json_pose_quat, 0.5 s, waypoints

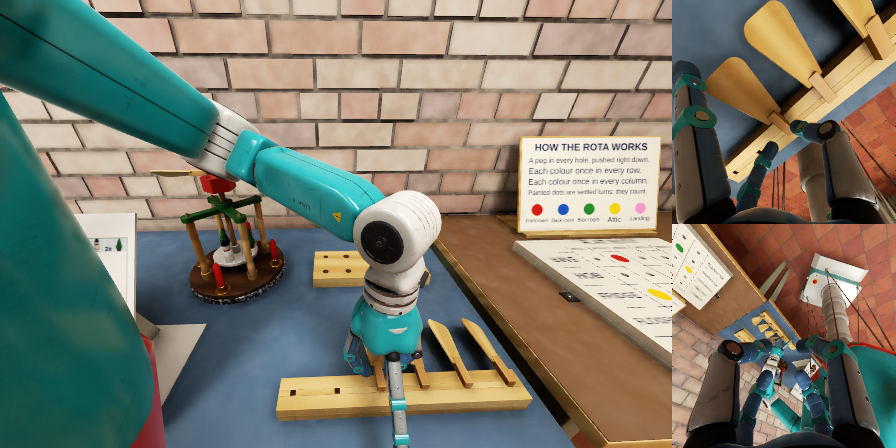R 299 -299 1256, 11 40 -91, -87 48 11, 40, tips 0 -26 123, 27 0 123, 0 27 123, -27 0 123. L 309 154 843, -5 -4 -100, 74 -67 0, 23, tips 0 18 123, 96 0 109, 0 -18 123, -96 0 109. Base. Head 46 28. Camera 139 66 1166, 61 64 -47, 72 -70 0
{"right": {"position": [0.299, -0.299, 1.256], "rotation": [0.149, -0.487, 0.847, 0.152], "gripper": 0.040, "thumb": [0.000, -0.026, 0.123], "index": [0.027, 0.000, 0.123], "middle": [0.000, 0.027, 0.123], "ring": [-0.027, 0.000, 0.123]}, "left": {"position": [0.309, 0.154, 0.843], "rotation": [0.011, 0.913, 0.408, -0.030], "gripper": 0.023, "thumb": [0.000, 0.018, 0.123], "index": [0.096, 0.000, 0.109], "middle": [0.000, -0.018, 0.123], "ring": [-0.096, 0.000, 0.109]}, "base": [0.000, 0.000, 0.000], "head": [0.802, 0.487]}

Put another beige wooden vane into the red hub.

{"left": {"position": [0.311, 0.153, 0.825], "rotation": [0.014, 0.914, 0.404, -0.038], "gripper": 0.011, "thumb": [0.000, 0.012, 0.123], "middle": [0.000, -0.013, 0.123], "ring": [-0.095, 0.000, 0.109]}}
